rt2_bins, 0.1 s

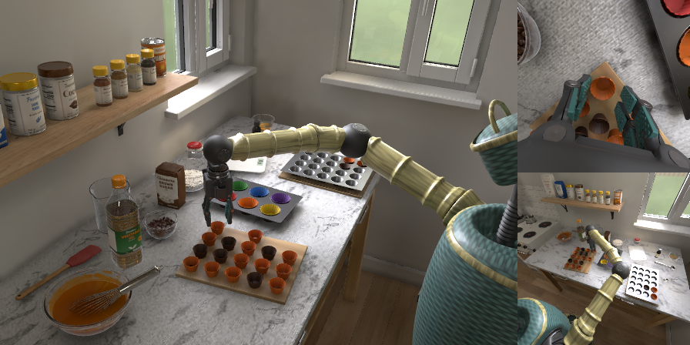R 811 132 72, 0 0 -100, -64 -77 0, 52. Base. Camera 18 1096 913, 49 -73 -48, -82 -57 4

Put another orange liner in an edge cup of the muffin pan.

0 128 128 127 128 128 128 137 128 128 128
